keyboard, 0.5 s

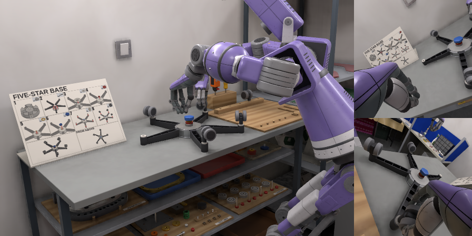R 116 493 1889, 0 100 2, -36 2 -93, 43, tips 16 18 124, 25 76 125, 7 76 125, -10 43 56. L 12 360 1290, 0 100 0, 75 0 -66, 0, tips 14 -41 123, 22 -50 125, 4 -50 125, -13 -51 122. Base. Camera 582, -1 29 96, 100 4 0

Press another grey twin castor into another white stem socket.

R> f1 z9 thumb -4 -47 14 index 3 29 6 middle 1 25 7
